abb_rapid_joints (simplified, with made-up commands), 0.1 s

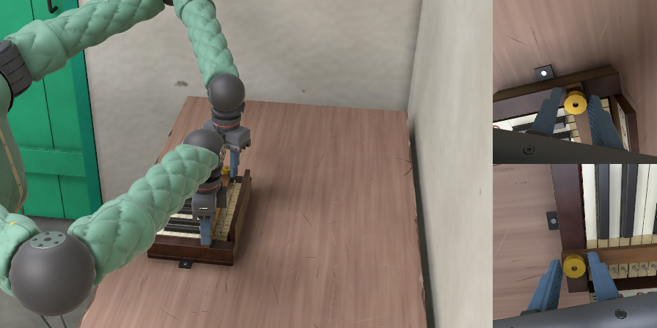R joints 102 38 -102 119 -85 81 -107, 646 -64 74, 0 1 -100, -13 99 1, 33. L joints 110 51 -112 122 -83 78 130, 648 200 72, 0 -1 -100, 89 -46 0, 34. Torso joints 545. Base. Camera 892 -1284 1024, -11 84 -53, 99 13 1
T_ROB_R: MoveAbsJ [101.5,37.9,-101.8,119.1,-84.8,81.1,-107.3], v10, fine, tool0;
T_ROB_R: g_MoveTo 32.9;
T_ROB_L: MoveAbsJ [109.7,50.9,-112.1,122.1,-83.2,77.6,130.4], v10, fine, tool0;
T_ROB_L: g_MoveTo 33.6;
Set_torso [545.5];
Set_base [0.0,0.0,0.0];

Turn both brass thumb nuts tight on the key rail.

T_ROB_R: MoveAbsJ [101.1,38.1,-101.1,119.2,-85.4,81.6,-135.4], v30, fine, tool0;
T_ROB_L: MoveAbsJ [110.6,50.5,-113.1,122.1,-82.9,77.4,153.0], v40, fine, tool0;
Set_torso [544.6];
Set_base [0.0,-0.1,0.0];
